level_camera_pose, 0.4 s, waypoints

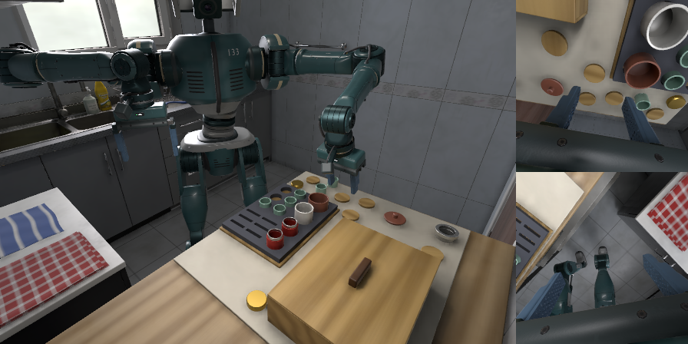R -277 288 636, 0 100 0, -98 0 -22, 110. L 221 401 650, 22 95 21, -70 1 71, 59. Base. Camera 534, -1 48 88, 100 3 0
R431572409500600500402500478110 L555600412522595521430501571059 B500500500

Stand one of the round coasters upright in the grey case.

L578614428555571544437500578059
